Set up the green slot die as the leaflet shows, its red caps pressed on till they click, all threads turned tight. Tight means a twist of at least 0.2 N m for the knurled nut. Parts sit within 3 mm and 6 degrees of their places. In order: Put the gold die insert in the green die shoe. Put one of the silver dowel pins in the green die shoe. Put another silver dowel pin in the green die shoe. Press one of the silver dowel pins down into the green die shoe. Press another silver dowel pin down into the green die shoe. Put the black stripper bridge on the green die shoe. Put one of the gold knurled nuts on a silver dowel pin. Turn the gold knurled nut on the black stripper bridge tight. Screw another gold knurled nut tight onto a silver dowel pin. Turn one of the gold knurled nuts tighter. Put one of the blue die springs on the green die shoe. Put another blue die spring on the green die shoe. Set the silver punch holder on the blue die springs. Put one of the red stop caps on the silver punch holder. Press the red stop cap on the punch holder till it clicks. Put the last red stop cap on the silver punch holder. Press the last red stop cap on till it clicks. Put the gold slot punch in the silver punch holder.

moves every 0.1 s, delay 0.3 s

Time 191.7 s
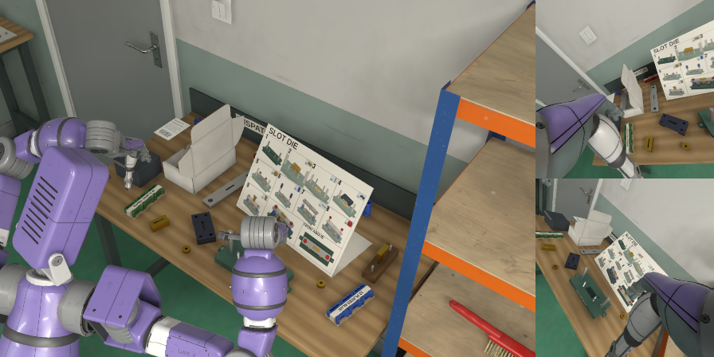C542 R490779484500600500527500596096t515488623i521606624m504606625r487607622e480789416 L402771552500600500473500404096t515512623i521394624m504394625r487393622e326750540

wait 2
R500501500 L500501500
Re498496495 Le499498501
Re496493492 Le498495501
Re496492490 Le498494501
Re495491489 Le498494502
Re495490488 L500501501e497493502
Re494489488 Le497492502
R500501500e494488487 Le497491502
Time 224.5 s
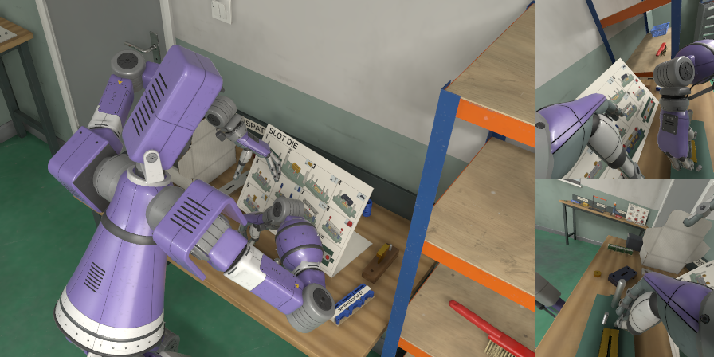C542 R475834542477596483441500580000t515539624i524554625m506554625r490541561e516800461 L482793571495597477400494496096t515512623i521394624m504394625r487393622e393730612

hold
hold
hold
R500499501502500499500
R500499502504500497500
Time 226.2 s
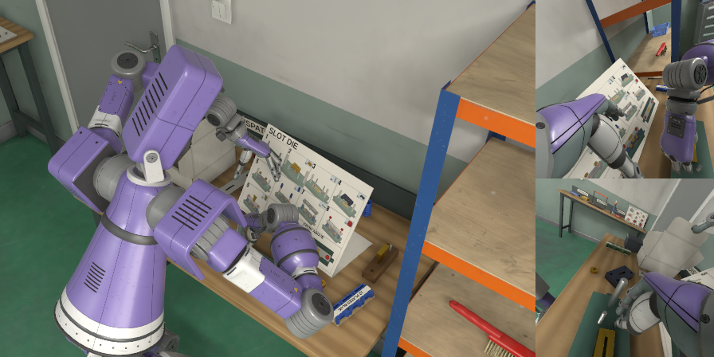C542 R475836544485599495440495580000t515539624i524554625m506554625r490541561e515800457 L482793571495597477400494496096t515512623i521394624m504394625r487393622e393730612

R500504500
R500503500
R500503500
hold
hold
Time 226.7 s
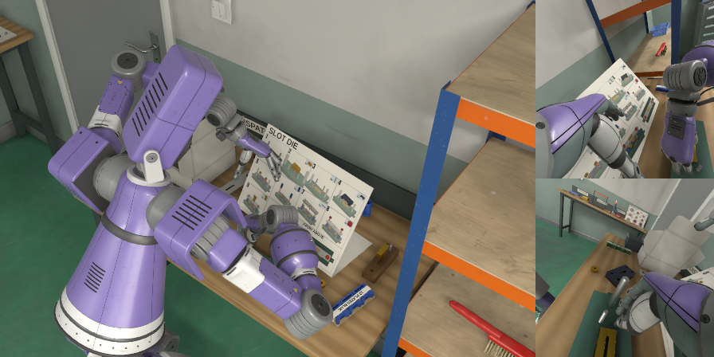C542 R474837544485599495440495580000t515539624i524554625m506554625r490541561e514801457 L482793571495597477400494496096t515512623i521394624m504394625r487393622e393730612

hold
R500501500t500501499m499500500
R500502500t500497500i500503501m500504501r500499502
Rt500493501i500507501m500508501r500499504
R500500500t500492501i500509501m501509501r500499505
R500499500r500500503
R500498500i500503500
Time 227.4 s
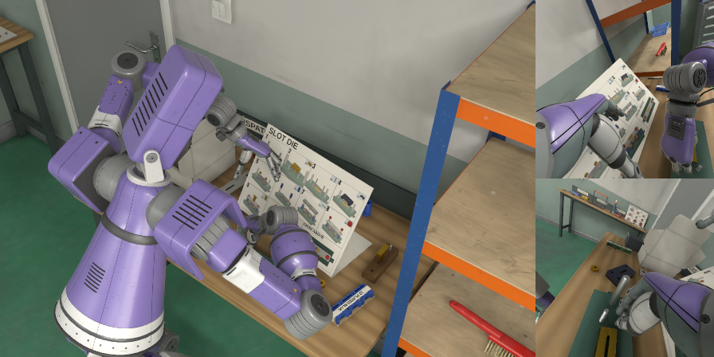C542 R474838544485599495440495580003t515538624i524556625m506556625r490541562e514801457 L482793571495597477400494496096t515512623i521394624m504394625r487393622e393730612

R500494500
R500489500
R500488500
R500489500
R500493500
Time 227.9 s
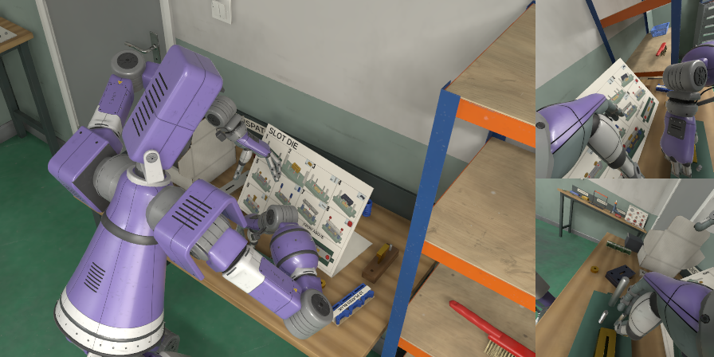C542 R474836543485599495440495580018t515531625i524563626m507564626r490540566e514801457 L482793571495597477400494496096t515512623i521394624m504394625r487393622e393730612

hold
hold
hold
R508494496500501499500
R518487491501502498500
R528480485501503498500
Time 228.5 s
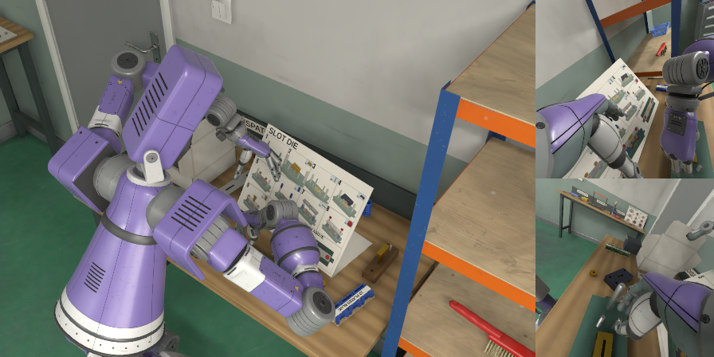C542 R474833543485599495440495580018t515531625i524563626m507564626r490540566e516800458 L482793571495597477400494496096t515512623i521394624m504394625r487393622e393730612

R535475481500504498500
R539471479500504497500
R539471479501504497500
R539471479501505497500
R540472479500505497500
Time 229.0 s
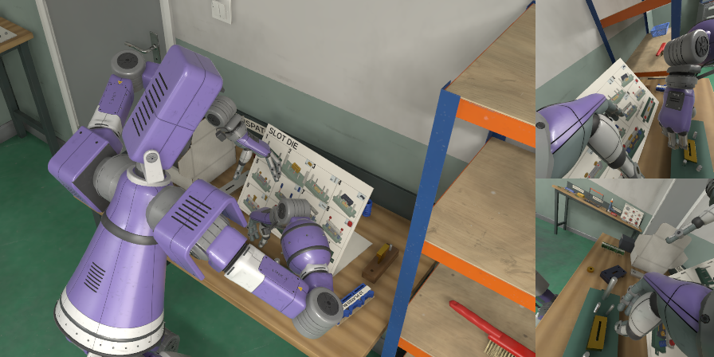C542 R486824538488599496444496583018t515531625i524563626m507564626r490540566e520789449 L482793571495597477400494496096t515512623i521394624m504394625r487393622e393730612

R540472480500504497500
R540472483501504497500e494419485
R542472487501505497500e492437493
R545472490501505496500e493468497
R546474495500504497500e500496501
